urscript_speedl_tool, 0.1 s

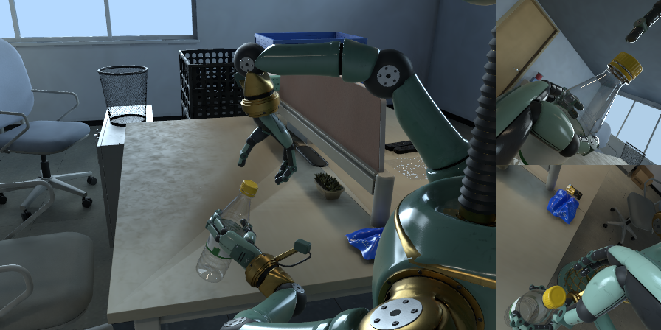R 26 302 742, -40 92 6, 92 40 -1, 61, tips 13 3 104, 20 77 106, 5 76 105. L -30 418 764, -12 -11 99, 91 38 15, 39, tips 12 -13 104, 18 -67 104, 3 -64 105. Camera 564, 0 37 93, 100 0 0

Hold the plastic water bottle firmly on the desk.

speedl(in_tool([0.000, 0.000, 0.000, 0.00, 0.00, 0.00]), a=5) # right
rq_move(61) # right
set_thumb([0.000, 0.000, 0.000]) # right
set_index([0.000, 0.000, 0.000]) # right
set_middle([0.000, 0.000, 0.000]) # right
speedl(in_tool([0.000, 0.000, 0.000, 0.00, 0.00, 0.00]), a=5) # left
rq_move(178) # left
set_thumb([0.000, 0.000, 0.000]) # left
set_index([0.000, 0.000, 0.000]) # left
set_middle([0.000, 0.000, 0.000]) # left
